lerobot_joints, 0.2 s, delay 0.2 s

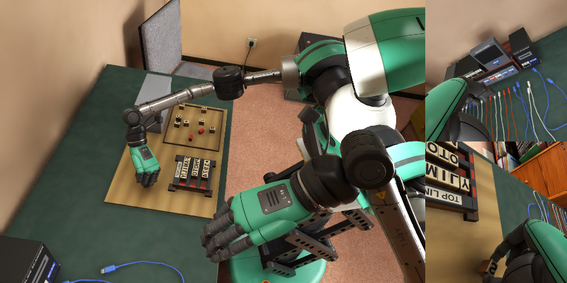R joints 74 17 -70 39 106 -82 -115, 591 -86 44, 22 14 -97, -57 82 -1, 8, tips 15 29 125, 15 61 125, 6 44 73, -10 40 65, -21 39 58. L joints 104 68 -53 109 84 -104 37, 438 302 449, 0 0 -100, -100 0 0, 96, tips 15 12 123, 21 -106 124, 4 -106 125, -13 -107 122, -28 -104 102. Torso joints 282. Base. Camera 583 498 902, -21 -64 -74, -98 18 12
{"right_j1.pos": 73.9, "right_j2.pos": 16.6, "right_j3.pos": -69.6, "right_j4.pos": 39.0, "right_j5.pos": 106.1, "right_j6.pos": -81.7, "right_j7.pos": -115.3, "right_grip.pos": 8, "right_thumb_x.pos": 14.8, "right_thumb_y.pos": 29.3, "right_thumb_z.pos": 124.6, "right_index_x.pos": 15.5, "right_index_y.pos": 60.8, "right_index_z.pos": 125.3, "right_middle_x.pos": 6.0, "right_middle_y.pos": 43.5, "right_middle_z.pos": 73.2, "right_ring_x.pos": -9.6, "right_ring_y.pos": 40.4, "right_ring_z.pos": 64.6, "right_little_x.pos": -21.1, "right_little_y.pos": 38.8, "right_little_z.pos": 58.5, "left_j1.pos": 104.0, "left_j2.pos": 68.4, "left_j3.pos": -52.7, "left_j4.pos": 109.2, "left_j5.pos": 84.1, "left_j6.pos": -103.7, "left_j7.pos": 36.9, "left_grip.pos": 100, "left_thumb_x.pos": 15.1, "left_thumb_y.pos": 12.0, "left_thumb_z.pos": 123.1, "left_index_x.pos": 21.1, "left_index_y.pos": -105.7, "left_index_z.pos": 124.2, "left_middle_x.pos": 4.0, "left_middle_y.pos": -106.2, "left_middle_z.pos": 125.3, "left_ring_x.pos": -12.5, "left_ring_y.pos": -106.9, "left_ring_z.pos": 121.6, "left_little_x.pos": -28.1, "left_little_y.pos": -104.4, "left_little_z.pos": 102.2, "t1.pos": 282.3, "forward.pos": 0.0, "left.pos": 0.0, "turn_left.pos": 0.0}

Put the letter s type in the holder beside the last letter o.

{"right_j1.pos": 74.2, "right_j2.pos": 26.7, "right_j3.pos": -74.1, "right_j4.pos": 69.4, "right_j5.pos": 109.1, "right_j6.pos": -98.5, "right_j7.pos": -125.5, "right_grip.pos": 0, "right_thumb_x.pos": 15.8, "right_thumb_y.pos": 42.6, "right_thumb_z.pos": 121.3, "right_index_x.pos": 17.1, "right_index_y.pos": 51.1, "right_index_z.pos": 121.6, "right_middle_x.pos": 6.0, "right_middle_y.pos": 43.5, "right_middle_z.pos": 68.8, "right_ring_x.pos": -9.5, "right_ring_y.pos": 40.0, "right_ring_z.pos": 60.3, "right_little_x.pos": -20.0, "right_little_y.pos": 39.8, "right_little_z.pos": 54.1, "left_j1.pos": 103.9, "left_j2.pos": 68.5, "left_j3.pos": -52.8, "left_j4.pos": 109.2, "left_j5.pos": 84.1, "left_j6.pos": -103.6, "left_j7.pos": 36.8, "left_grip.pos": 100, "left_thumb_x.pos": 15.1, "left_thumb_y.pos": 12.0, "left_thumb_z.pos": 123.1, "left_index_x.pos": 21.1, "left_index_y.pos": -105.7, "left_index_z.pos": 124.2, "left_middle_x.pos": 4.0, "left_middle_y.pos": -106.2, "left_middle_z.pos": 125.3, "left_ring_x.pos": -12.5, "left_ring_y.pos": -106.9, "left_ring_z.pos": 121.5, "left_little_x.pos": -28.1, "left_little_y.pos": -104.4, "left_little_z.pos": 102.2, "t1.pos": 282.6, "forward.pos": 0.1, "left.pos": 0.0, "turn_left.pos": 0.0}
